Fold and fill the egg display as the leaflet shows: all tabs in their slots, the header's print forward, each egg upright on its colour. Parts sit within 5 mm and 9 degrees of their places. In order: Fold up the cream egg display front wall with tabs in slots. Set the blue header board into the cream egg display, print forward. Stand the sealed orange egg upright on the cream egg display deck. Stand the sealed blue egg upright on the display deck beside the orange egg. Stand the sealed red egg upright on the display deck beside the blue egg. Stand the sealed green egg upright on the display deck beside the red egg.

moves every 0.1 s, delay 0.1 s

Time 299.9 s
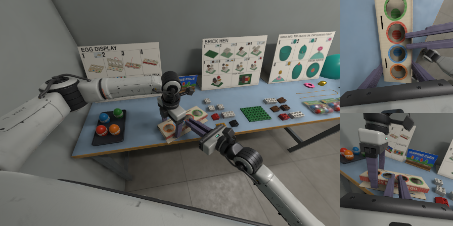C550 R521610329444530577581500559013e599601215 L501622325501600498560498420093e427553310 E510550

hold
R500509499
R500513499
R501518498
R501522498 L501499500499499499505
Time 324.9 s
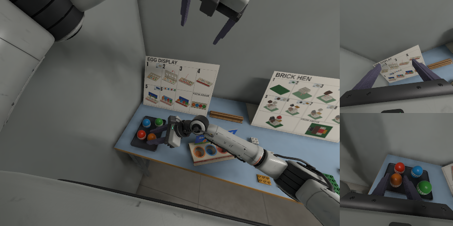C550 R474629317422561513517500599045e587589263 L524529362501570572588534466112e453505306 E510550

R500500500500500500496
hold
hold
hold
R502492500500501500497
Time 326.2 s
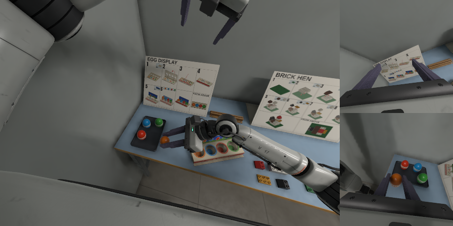C550 R497618303422561513516500599043e609582249 L524529362501570572588534466112e453505306 E510550

R553502479500519500500
R556499484500522500500
R557496489499523500500
R552495491499520500500
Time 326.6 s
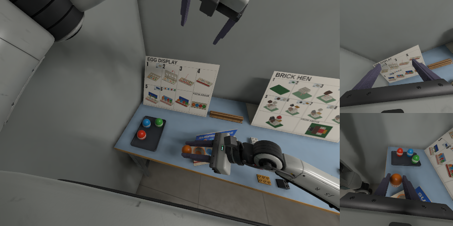C550 R522617296430561537547500588043e626571223 L524529362501570572588534466112e453505306 E510550

R545495493500517500500
R531496496500512500500
R517497498500506500500
R508499500500503500500
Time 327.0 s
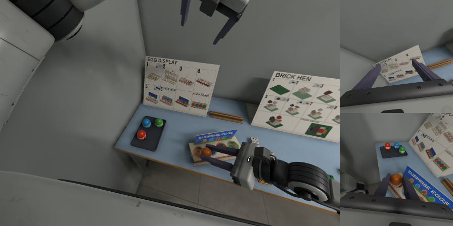C550 R536615293438561549562500578043e632558211 L524529362501570572588534466112e453505306 E510550

R503500500
hold
hold
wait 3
R498503504
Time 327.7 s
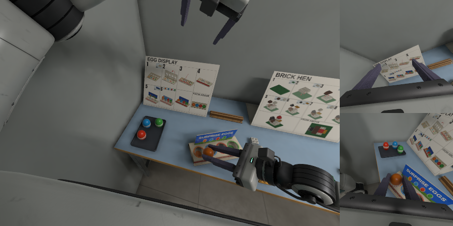C550 R537615293439561550563500578043e632557210 L524529362501570572588534466112e453505306 E510550

R496507509
R493512515
R491515517
R493518513
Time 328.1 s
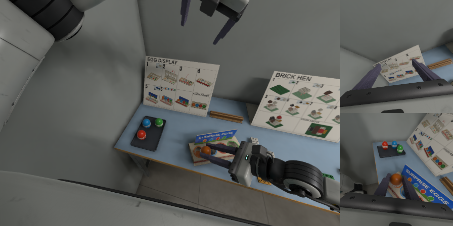C550 R534619298439561550563500578043e629566215 L524529362501570572588534466112e453505306 E510550

R496520507
R499518502e495508504
R500515500e498504502
R500511500
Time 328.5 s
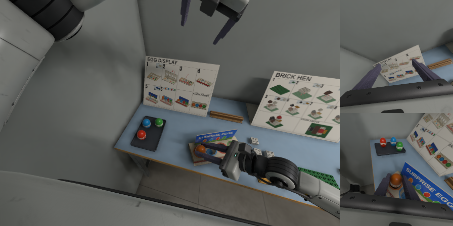C550 R533627301439561550563500578043e627570217 L524529362501570572588534466112e453505306 E510550

R500507500500500500506
hold
hold
hold
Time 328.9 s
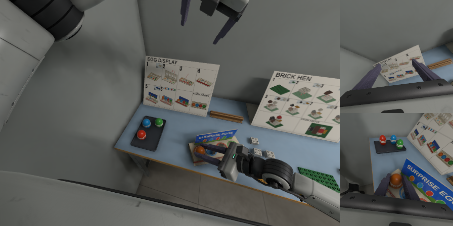C550 R533629301439561550563500578043e627571217 L524529362501570572588534466112e453505306 E510550

hold
hold
hold
hold
R502493498
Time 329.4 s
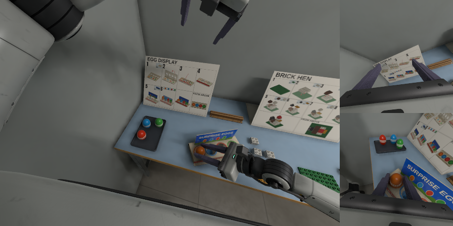C550 R533630301439561550563500578049e627571216 L524529362501570572588534466112e453505306 E510550

R504485497
R506475495
R507467494500499500515
R500464497500496500500
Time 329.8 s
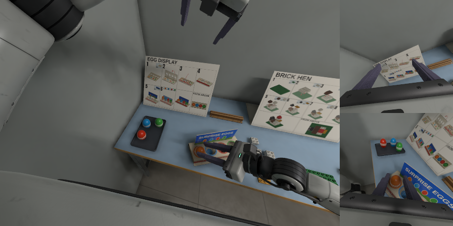C550 R535619299438561550563500578049e630563215 L524529362501570572588534466112e453505306 E510550

R489464504501493501500
R475468514501488503500
R462473521501484503500
R455482525502484503500
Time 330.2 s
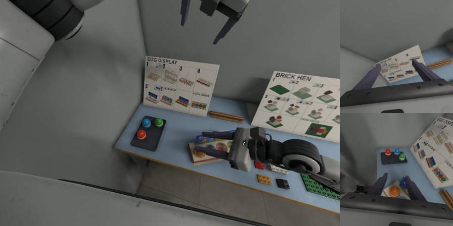C550 R525605304429559539548500587064e628567227 L524529362501570572588534466112e453505306 E510550

R452492527501487502500e470525555
R452501528500490501500
R453507529500493499500
R453512530500498498500
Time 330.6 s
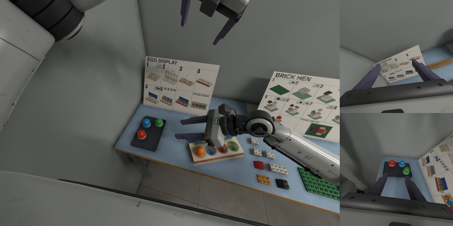C550 R503605316423558526533501595064e612577250 L524530362501570572588534466112e453505306 E510550

R453514531500502497500
R454512531499505496500
R455509530498509495500
R459509528498511494500
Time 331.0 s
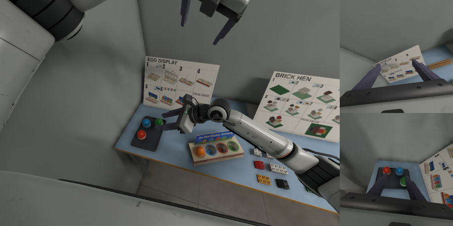C550 R482609329428563529538501593064e591581267 L524530362501570572588534466112e453505306 E510550

R465512524499510495500
R475518518499507497500
R485522512500504499500
R492518506
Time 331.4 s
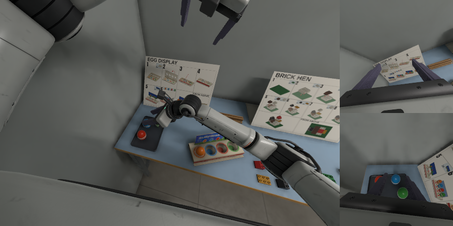C550 R470616337434567534546500589064e577582273 L524530362501570572588534466112e453505306 E510550

R497511503
R499505501500501500500
R500503501
hold
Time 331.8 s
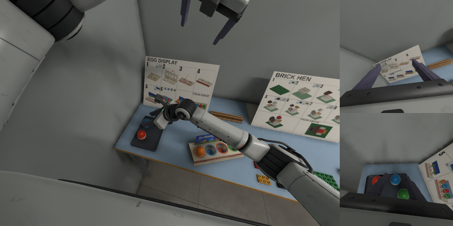C550 R469619338434567535547500588064e575583273 L524530362501570572588534466112e453505306 E510550

hold
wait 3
R498505500
R495510501
R492516503
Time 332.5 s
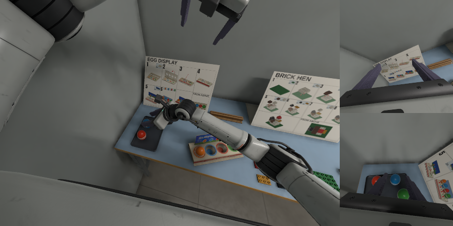C550 R468621338435567535547500588064e574584273 L524530362501570572588534466112e453505306 E510550

R491520505
R492517504
R494512502
R497506501
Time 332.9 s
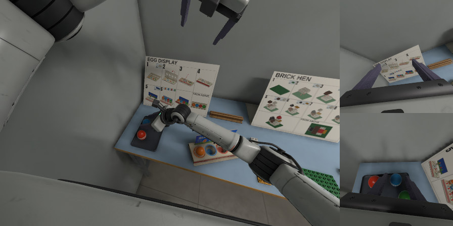C550 R464628340434567535547500588064e569585272 L524530362501570572588534466112e453505306 E510550

hold
hold
R500500500500500500495
hold
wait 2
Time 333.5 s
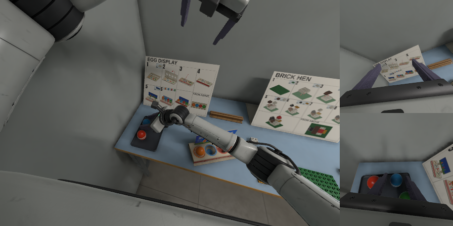C550 R464630340434567535547500588061e569586272 L524530362501570572588534466112e453505306 E510550

R500500500500500500495
hold
R500500500500500500495
hold
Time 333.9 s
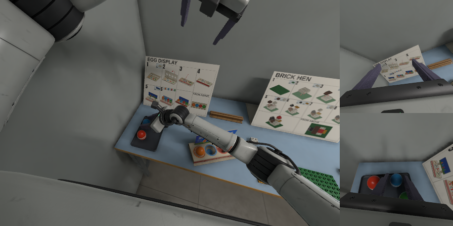C550 R464630340434567535547500588049e569586272 L524530362501570572588534466112e453505306 E510550

R500500500500500500495
hold
R500500500500500500497
hold
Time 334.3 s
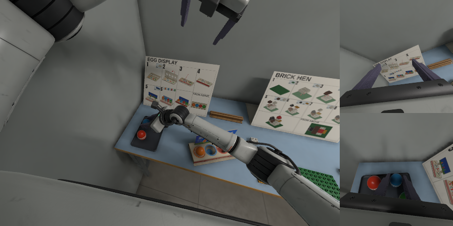C550 R464630340434567535547500588043e569586272 L524530362501570572588534466112e453505306 E510550

hold
R502491500500500500497
R505481498
R510471494
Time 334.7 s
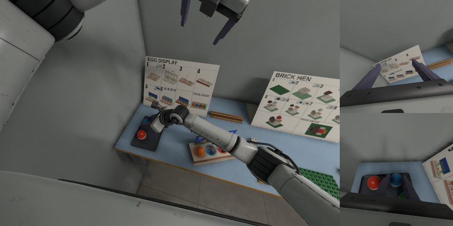C550 R465627340434567535547500588042e571584273 L524530362501570572588534466112e453505306 E510550

R518466489500499500500
R530469482500497500500
R541476475500495500500
R548480470500494500500
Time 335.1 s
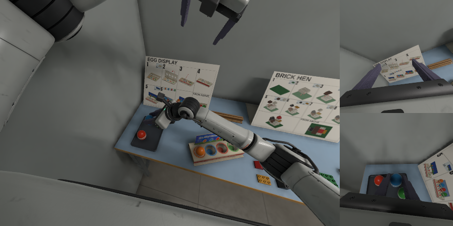C550 R475613334434567534545500589042e586581270 L524530362501570572588534466112e453505306 E510550

R551482468499494500500
R551483468499494500500
R552484469500495501500
R554485471500496501500
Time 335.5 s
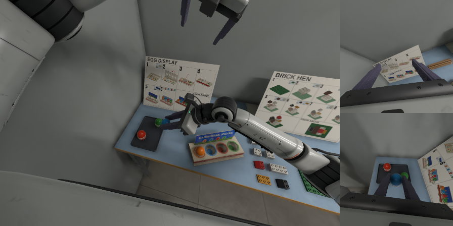C550 R498605320431567529538499593042e608576257 L524530362501570572588534466112e453505306 E510550

R555486473499497500500
R555492474499500500500
R556500476499503500500
R555511478499507500500
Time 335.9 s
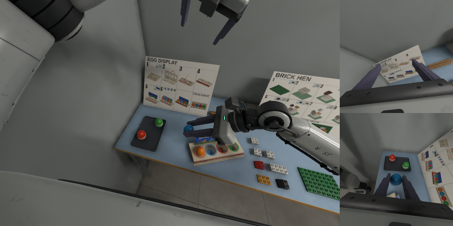C550 R523600308431566528537500593042e626566236 L524530362501570572588534466112e453505306 E510550

R552521479500511500500
R546528479500513500500
R539529481500512500500
R527522487499508499500
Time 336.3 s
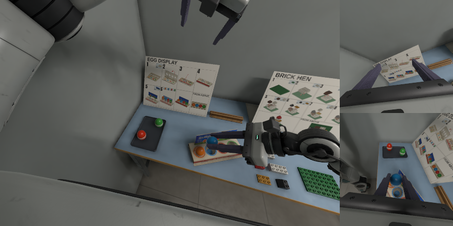C550 R544610299436566539552500586042e634551213 L524530362501570572588534466112e453505306 E510550

R516514493499505499500
R508507497
R503503498500501500500
hold
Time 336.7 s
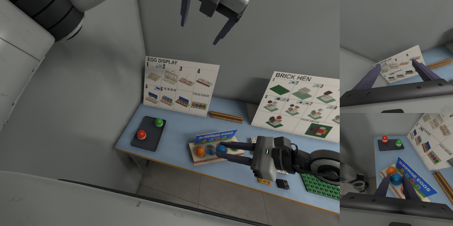C550 R551615296439567543557500582042e635548209 L524530362501570572588534466112e453505306 E510550

hold
hold
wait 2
R498503505
R495507510
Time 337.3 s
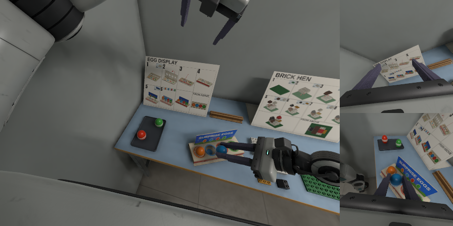C550 R551616296439567543558500582042e634549210 L524530362501570572588534466112e453505306 E510550

R492511514
R491515516
R494519512
R497520506
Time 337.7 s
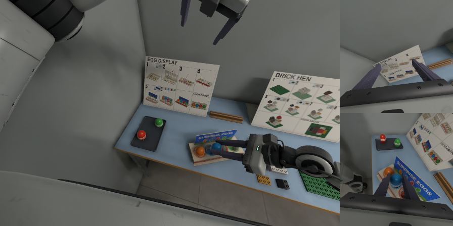C550 R547621302439567543558500582042e632559215 L524530362501570572588534466112e453505306 E510550

R499518503
R500515501e498505504
R500511500
R501506500500500500507
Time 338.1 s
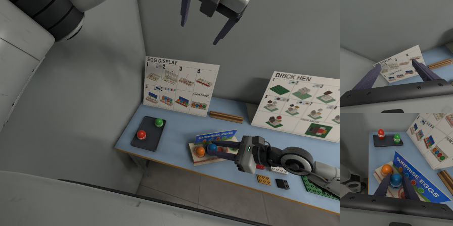C550 R547629303439567543558500582042e631562217 L524530362501570572588534466112e453505306 E510550

hold
hold
R500500500
hold
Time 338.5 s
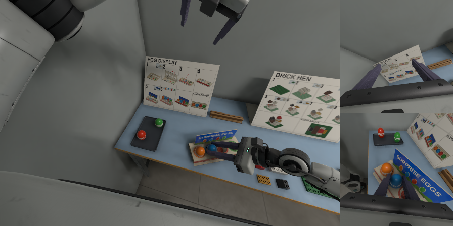C550 R547630303439567543558500582047e631562217 L524530362501570572588534466112e453505306 E510550

hold
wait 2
R502493499
R504484497
R506473495
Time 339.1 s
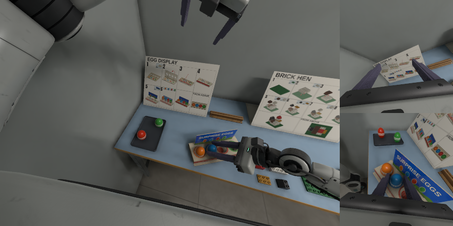C550 R547628303439567543558500582049e632560216 L524530362501570572588534466112e453505306 E510550

R506465494500499500515
R497463496500495499500
R483466500499491499500
R465475507499488499500
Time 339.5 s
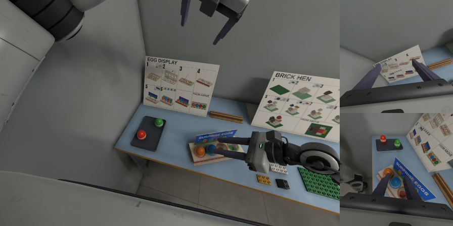C550 R547613301438568540553499585064e633554216 L524529362501570572588534466112e453505306 E510550

R451485512499486499500
R444493516499488498500
R442498518499491498500e469530560
R442502518500493499500
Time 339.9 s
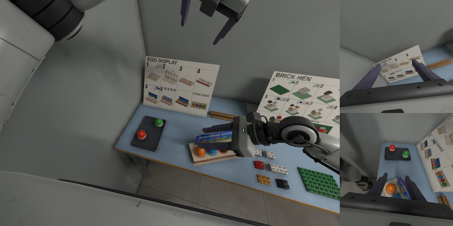C550 R525607307433570526537500593064e622570240 L524530362501570572588534466112e453505306 E510550

R443504517500495500500
R442504516500497500500
R441503515
R441503513500500499500
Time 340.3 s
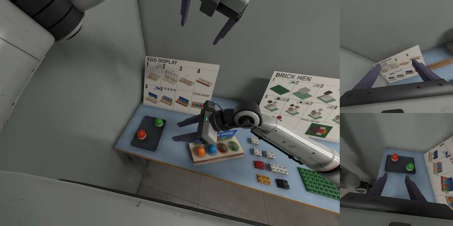C550 R499608314432571521530500595064e603577261 L524529362501570572588534466112e453505306 E510550

R442503511
R445505509
R451509507501501501500
R464517506
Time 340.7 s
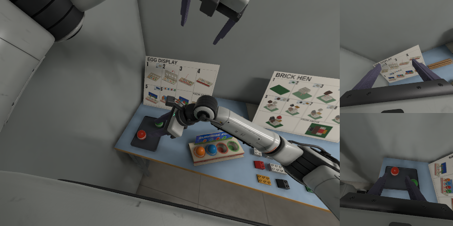C550 R474610318433571520530500596064e583580272 L524529362501570572588534466112e453505306 E510550

R478523505
R489520503
R495513501
R498507501
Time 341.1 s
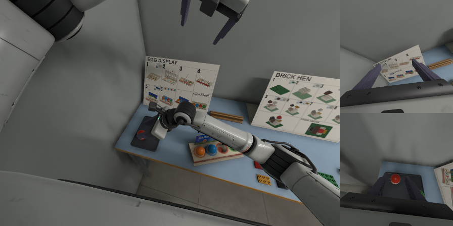C550 R465618320433571521530500595064e577583272 L524529362501570572588534466112e453505306 E510550

hold
hold
hold
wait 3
R498505500
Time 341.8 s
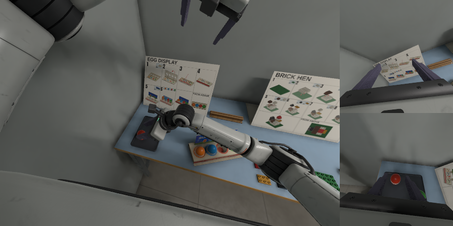C550 R465619320433571521530500595064e576584272 L524529362501570572588534466112e453505306 E510550

R495511501
R492516502
R490519503
R492518503
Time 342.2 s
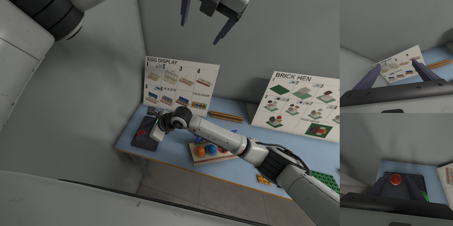C550 R462625321433571521530500595064e573586271 L524529362501570572588534466112e453505306 E510550

R494513502
R497506501
hold
hold
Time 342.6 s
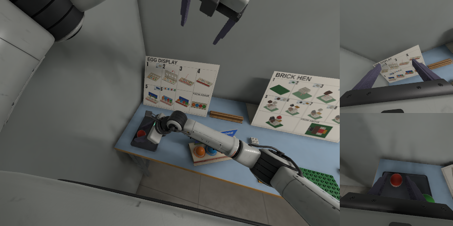C550 R460629322433571521530500595064e571587271 L524529362501570572588534466112e453505306 E510550

R500500500500500500495
hold
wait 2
R500500500500500500495
hold
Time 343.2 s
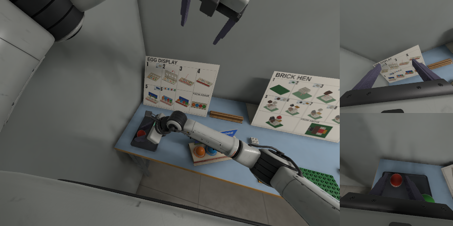C550 R460630322433571521530500595055e571587271 L524529362501570572588534466112e453505306 E510550

R500500500500500500495
hold
R500500500500500500495
hold
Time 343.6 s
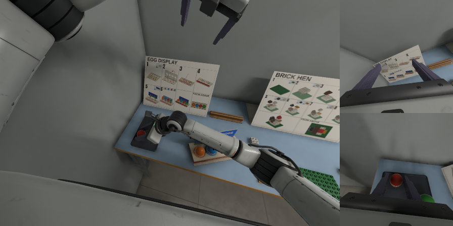C550 R460630322433571521530500595045e571587271 L524529362501570572588534466112e453505306 E510550

R500500500500500500495
hold
hold
hold
R502492500500500500497
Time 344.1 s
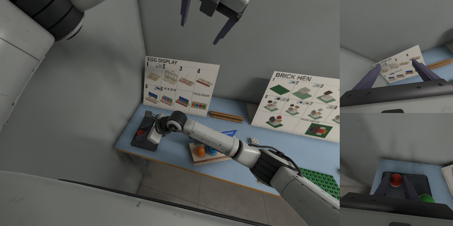C550 R460630322433571521530500595043e571587271 L524529362501570572588534466112e453505306 E510550

R505483499
R510473497
R516468493500499500500
R528472487500496500500
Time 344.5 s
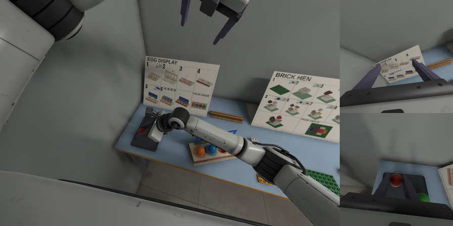C550 R463620321432571521530500595043e576583272 L524529362501570572588534466112e453505306 E510550

R541481482500494500500
R549486479500493500500
R553489477499493500500
R554491479499495501500
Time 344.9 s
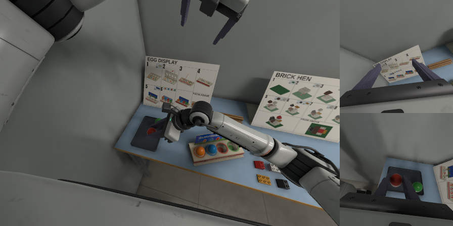C550 R482612313431571516522499598043e596579265 L524529362501570572588534466112e453505306 E510550

R555493480499496501500
R556493481500498500500
R557494483500501500500
R557496485499504500500
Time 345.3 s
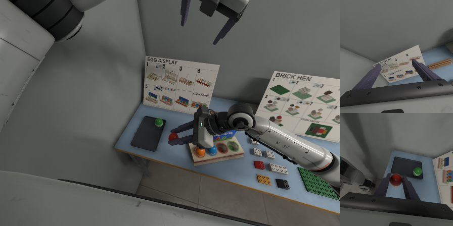C550 R507608304430570514519499598043e616573249 L524529362501570572588534466112e453505306 E510550

R558498488499506500500
R559501490500509500500
R559504492500512500500
R559508495499516500500
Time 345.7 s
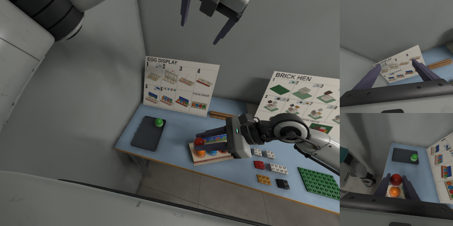C550 R533608299432570522530499595043e631560225 L524529362501570572588534466112e453505306 E510550

R558511497499519500500
R553513499500520499500
R546514501500519499500
R532511501500514500500
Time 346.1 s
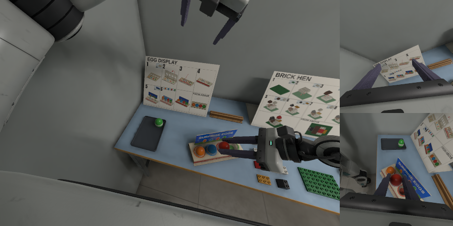C550 R557613298442571540556500583043e635544208 L524529362501570572588534466112e453505306 E510550

R519506500500508500500
R509503500
R503501500499501499500
hold
